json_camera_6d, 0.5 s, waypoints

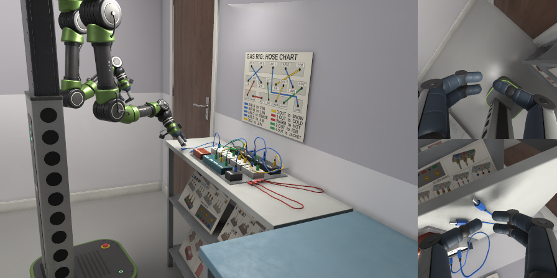R -129 29 1734, 47 67 58, -27 -51 82, 15, tips 0 -17 129, 12 15 130, -12 16 131. L -512 -222 1959, -13 83 55, 86 37 -36, 16, tips 0 17 130, 12 -16 131, -12 -16 130. Base. Camera 1334, 3 -97 -24
{"right": {"position": [-0.129, 0.029, 1.734], "rotation": [-0.842, 0.538, 0.052, -0.274, -0.509, 0.816], "gripper": 0.015, "thumb": [0.000, -0.017, 0.129], "index": [0.012, 0.015, 0.130], "middle": [-0.012, 0.016, 0.131]}, "left": {"position": [-0.512, -0.222, 1.959], "rotation": [0.496, -0.427, 0.756, 0.859, 0.367, -0.356], "gripper": 0.016, "thumb": [0.000, 0.017, 0.130], "index": [0.012, -0.016, 0.131], "middle": [-0.012, -0.016, 0.130]}, "base": [0.000, 0.000, 0.000]}

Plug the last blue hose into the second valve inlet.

{"right": {"position": [-0.128, 0.031, 1.734], "rotation": [-0.842, 0.536, 0.056, -0.270, -0.509, 0.817], "gripper": 0.015, "thumb": [0.000, -0.017, 0.129], "index": [0.012, 0.016, 0.130], "middle": [-0.012, 0.016, 0.131]}, "left": {"position": [-0.512, -0.222, 1.959], "rotation": [0.496, -0.427, 0.756, 0.859, 0.367, -0.356], "gripper": 0.016, "thumb": [0.000, 0.018, 0.130], "index": [0.012, -0.016, 0.131], "middle": [-0.012, -0.015, 0.131]}, "base": [0.000, 0.000, 0.000]}
